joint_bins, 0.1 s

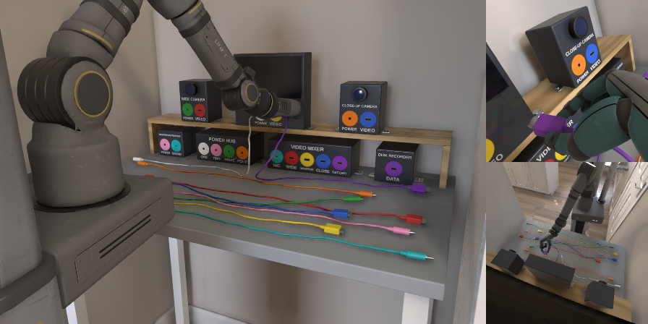R joints 9 35 -17 112 -1 -35 87, 597 -210 184, 88 22 -42, 23 -97 -5, 8, tips 13 25 104, 14 52 105, 6 38 52. Torso joints 579. Base. Camera -433 -444 363, 91 32 -28, 32 -95 -3

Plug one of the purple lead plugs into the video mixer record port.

124 142 120 117 142 134 127 0 128 128 128 128 128 128 128 128 128 129 128 128 128
